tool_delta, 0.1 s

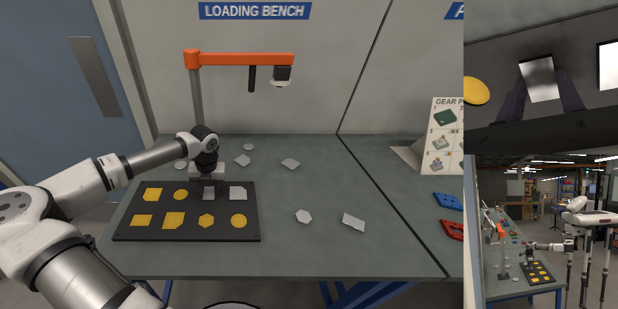R -79 511 427, -2 100 1, 100 2 -1, 39. Base. Head 0 39. Camera 1401, 0 63 78, 100 0 0

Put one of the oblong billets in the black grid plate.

R500500500500500500514 B500500500 E501499
